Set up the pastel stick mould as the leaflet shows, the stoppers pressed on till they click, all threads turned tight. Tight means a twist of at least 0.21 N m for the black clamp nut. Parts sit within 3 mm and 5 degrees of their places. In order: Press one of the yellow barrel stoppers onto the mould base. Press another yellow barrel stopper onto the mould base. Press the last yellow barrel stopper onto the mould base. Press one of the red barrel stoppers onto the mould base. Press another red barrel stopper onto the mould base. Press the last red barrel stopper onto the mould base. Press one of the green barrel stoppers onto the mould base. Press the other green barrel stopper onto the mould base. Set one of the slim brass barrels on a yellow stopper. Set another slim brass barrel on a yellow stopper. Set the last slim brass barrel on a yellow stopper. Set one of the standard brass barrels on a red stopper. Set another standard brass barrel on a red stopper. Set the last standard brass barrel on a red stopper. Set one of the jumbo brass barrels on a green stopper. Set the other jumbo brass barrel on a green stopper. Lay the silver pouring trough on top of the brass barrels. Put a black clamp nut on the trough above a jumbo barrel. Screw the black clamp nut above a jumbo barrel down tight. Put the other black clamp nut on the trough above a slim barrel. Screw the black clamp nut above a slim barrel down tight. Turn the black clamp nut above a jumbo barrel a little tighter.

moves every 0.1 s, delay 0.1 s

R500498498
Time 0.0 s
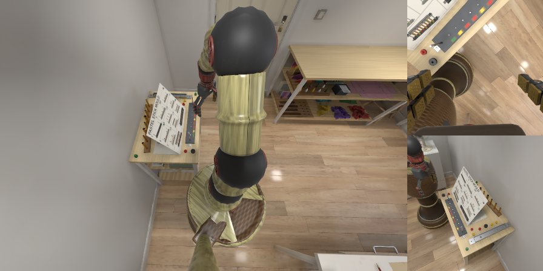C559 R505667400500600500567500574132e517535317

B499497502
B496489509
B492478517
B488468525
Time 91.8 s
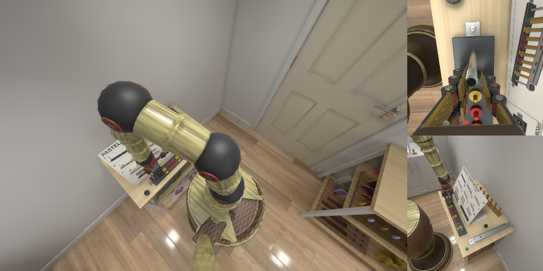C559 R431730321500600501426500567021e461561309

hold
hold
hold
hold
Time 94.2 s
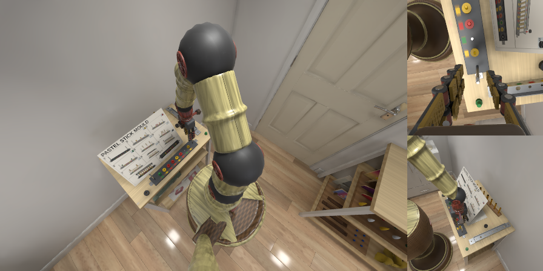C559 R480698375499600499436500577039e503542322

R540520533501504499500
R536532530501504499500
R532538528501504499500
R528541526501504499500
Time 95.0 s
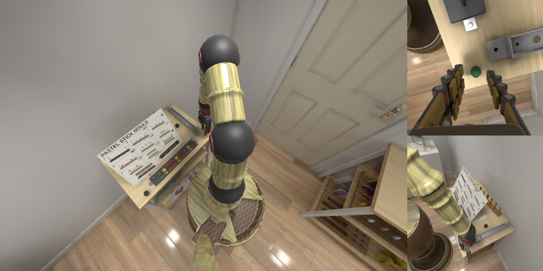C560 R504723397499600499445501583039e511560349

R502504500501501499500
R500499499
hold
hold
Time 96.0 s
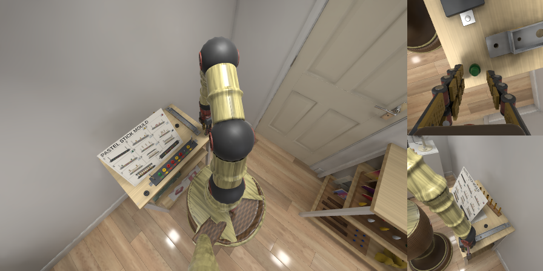C559 R505725398500600500446500584039e512562352

R500506498
R500515498
R500520498
R500517500
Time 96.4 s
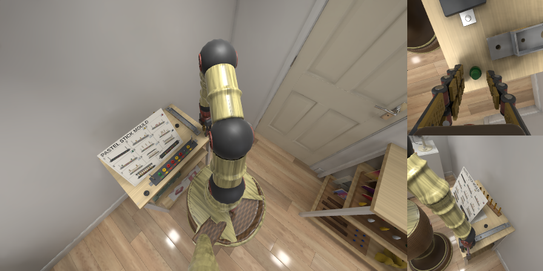C559 R505729398500600500446500584039e511564354

R500509498
R500502498
R500498498
R500498499500500500461
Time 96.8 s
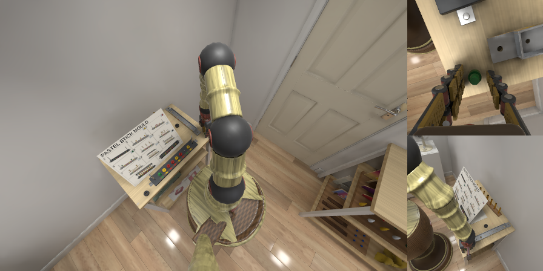C559 R505733398500600500446500584039e511568357

hold
hold
hold
hold
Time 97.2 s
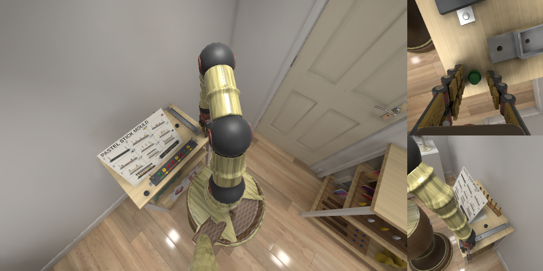C559 R505733398500600500446500584037e511568357

hold
hold
hold
hold
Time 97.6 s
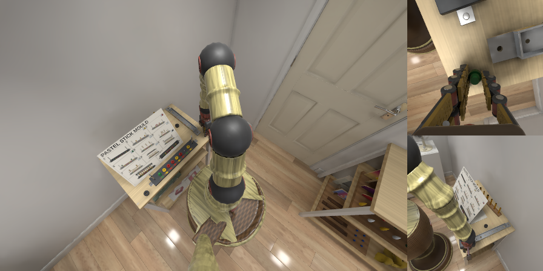C559 R505733398500600500446500584021e511568357

hold
R500498498
R500494498
R500489499
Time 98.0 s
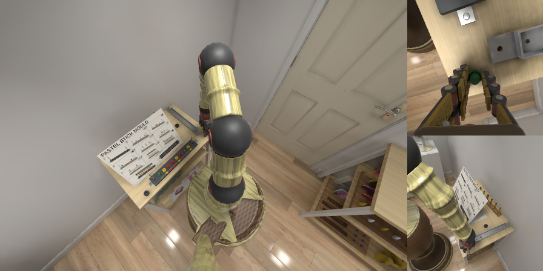C559 R505733398500600500446500584021e511568357

R500483499
R501481499
R501486499
hold
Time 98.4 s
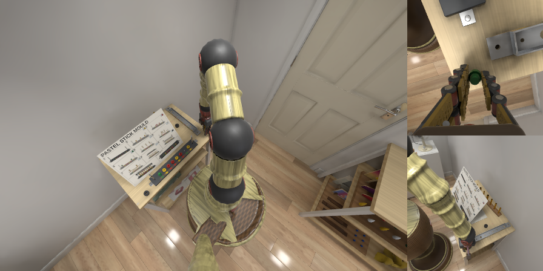C559 R505727398500600500446500584021e512564354

hold
hold
R495489495501499500500
R490478489501498500500
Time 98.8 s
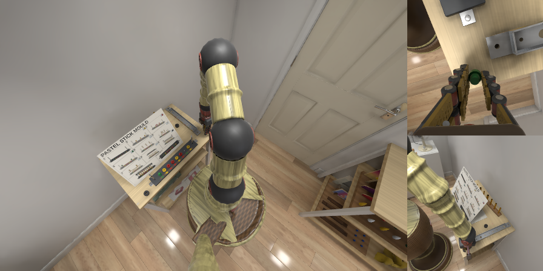C559 R505727398500600500446500584021e512563353

R484466483500497500500
R481460478499496500500
R478457476499495500500
R476458475499495501500
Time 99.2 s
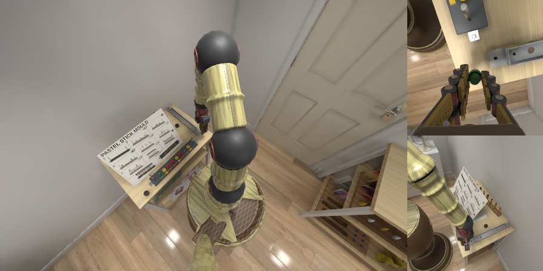C559 R498713391501600501442500581021e509554343

R474460474499495501500
R472464472499495500500
R468475468499495500500
R464487466499495500500
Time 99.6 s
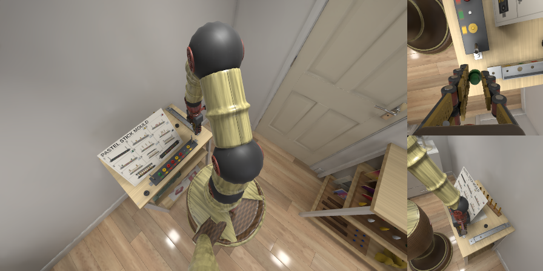C559 R487698381501600501436500577021e507543327

R466507466499495501500
R471524470499495501500
R478539476499495501500
R484546482499495501500
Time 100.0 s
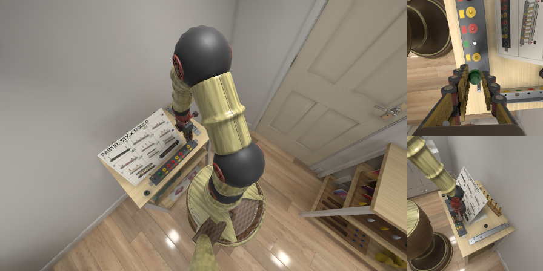C559 R474702369501600501431500572021e501543322

R488549486500496502500
R491547487500496501500
R493537491500497501500
R495526495500498501500
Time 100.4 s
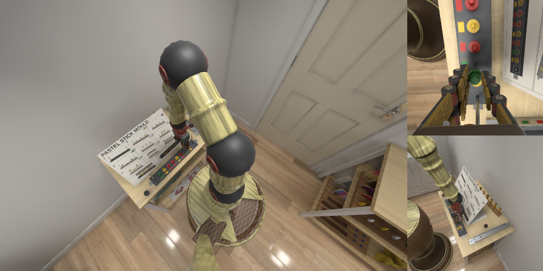C559 R469722363501600500426501568021e490554331

R498513498
hold
hold
hold
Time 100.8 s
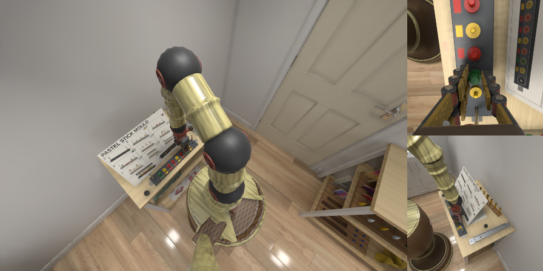C559 R468727363500600500426500567021e487559335

R500501499
R500503499
R500504499
R500504499
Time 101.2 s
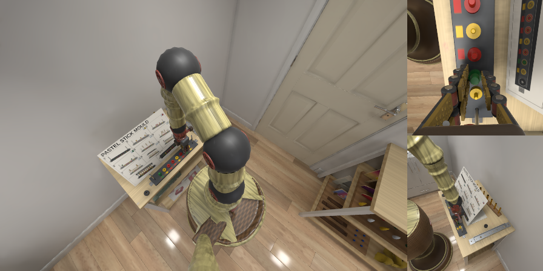C559 R468728362500600500426500567021e486560336

hold
R501500499
hold
hold
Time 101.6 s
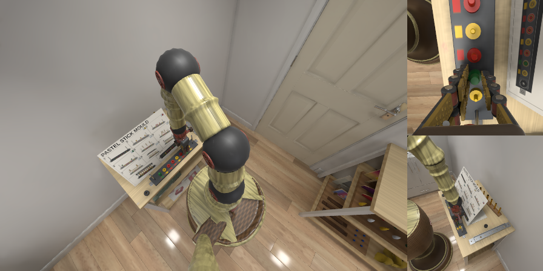C559 R468729362500600500426500567021e486561336

R501501499
R501503499
R501504499
R501505499
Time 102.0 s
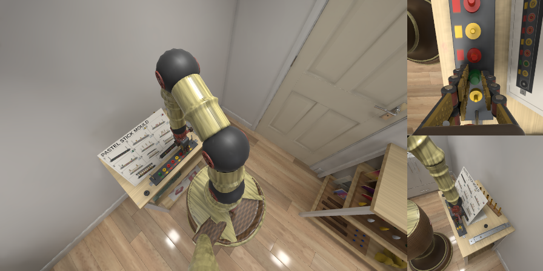C559 R468730363500600500426500567021e485561337

R501506499
R501507499
hold
R501506499
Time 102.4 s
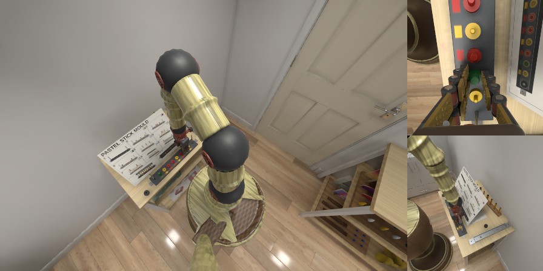C559 R467730363500600500426500567021e485561338

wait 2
R501502499
R501499499
R501498499
R501496499
